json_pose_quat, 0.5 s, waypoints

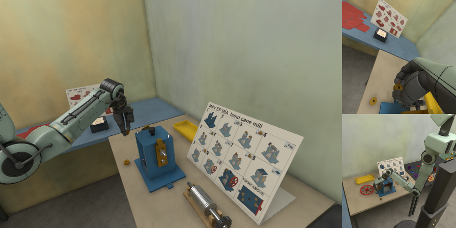R 449 259 178, -1 -1 -100, 49 87 -2, 19, tips 19 37 148, 30 74 149, 8 77 151, -13 52 67. Base. Camera 261 -510 553, 47 79 -38, 83 -54 -10
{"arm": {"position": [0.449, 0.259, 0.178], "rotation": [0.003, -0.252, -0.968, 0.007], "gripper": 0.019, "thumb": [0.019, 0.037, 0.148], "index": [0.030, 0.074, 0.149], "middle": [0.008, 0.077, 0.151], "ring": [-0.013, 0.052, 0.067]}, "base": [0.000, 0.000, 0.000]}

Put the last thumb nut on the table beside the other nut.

{"arm": {"position": [0.424, 0.316, 0.072], "rotation": [-0.002, -0.386, -0.923, 0.000], "gripper": 0.005, "thumb": [0.020, 0.053, 0.144], "index": [0.030, 0.070, 0.148], "middle": [0.008, 0.066, 0.146]}, "base": [0.000, 0.000, 0.001]}
